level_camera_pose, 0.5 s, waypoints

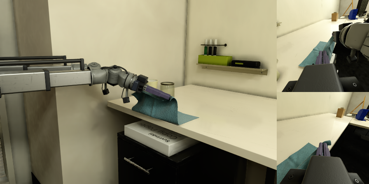R 112 221 909, 90 33 -28, -30 0 -95, 2. L -5 220 1041, 87 32 -37, -39 0 -92, 2. Camera 1068, 0 22 98, 100 0 0
R528555477590533472470500405002 L499555510587532463461500408002

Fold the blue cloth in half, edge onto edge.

R544567490581552475471500404005 L514567522578552467461500408005
